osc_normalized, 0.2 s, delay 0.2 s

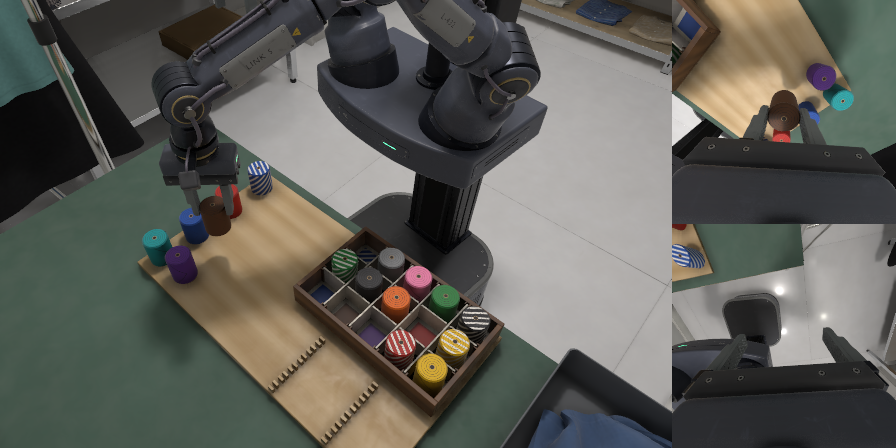R 281 -302 261, 0 0 -100, 0 -100 0, 110. L 577 30 146, 0 0 -100, 76 -65 0, 44. Base. Camera 806 611 780, -43 -49 -76, -75 66 -1

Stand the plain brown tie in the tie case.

[-0.001, 0.002, 0.001, 0.000, 0.000, 0.000, -1.00, -0.088, 0.291, 0.006, 0.000, 0.000, 0.000, 0.29, 0.000, 0.000, 0.000]
